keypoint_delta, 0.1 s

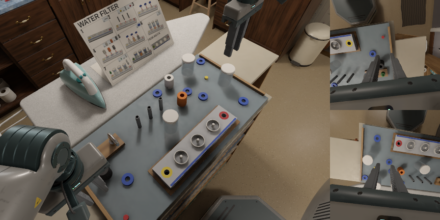R 204 457 536, 1 100 -1, -71 -1 -70, 32. L -183 513 103, 0 100 0, -71 0 -70, 32. Base. Camera 738, -3 83 55, 100 3 0

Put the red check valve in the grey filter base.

R477538561499500503499501503 L525564477502500501502500500 B500500500
